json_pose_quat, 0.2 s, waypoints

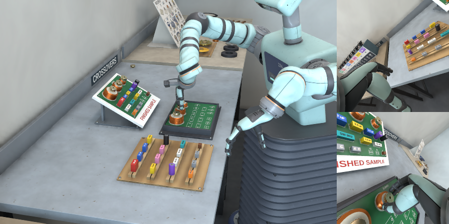R 499 -40 907, 0 0 -100, -15 -99 0, 29, tips 12 18 105, 18 60 105, 4 60 105. L 475 471 994, 0 0 -100, -100 1 0, 81, tips 13 10 103, 18 -89 104, 3 -90 105. Base. Camera 932 1358 1538, -24 -88 -41, -97 26 1
{"right": {"position": [0.499, -0.040, 0.907], "rotation": [0.002, 0.997, -0.077, -0.002], "gripper": 0.029, "thumb": [0.012, 0.018, 0.105], "index": [0.018, 0.060, 0.105], "middle": [0.004, 0.060, 0.105]}, "left": {"position": [0.475, 0.471, 0.994], "rotation": [0.001, -0.703, 0.711, 0.000], "gripper": 0.081, "thumb": [0.013, 0.010, 0.103], "index": [0.018, -0.089, 0.104], "middle": [0.003, -0.090, 0.105]}, "base": [0.000, 0.000, 0.000]}

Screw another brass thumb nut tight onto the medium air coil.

{"right": {"position": [0.500, -0.040, 0.906], "rotation": [0.000, 0.996, -0.086, 0.001], "gripper": 0.019, "thumb": [0.012, 0.024, 0.105], "index": [0.018, 0.055, 0.105], "middle": [0.004, 0.055, 0.105]}}
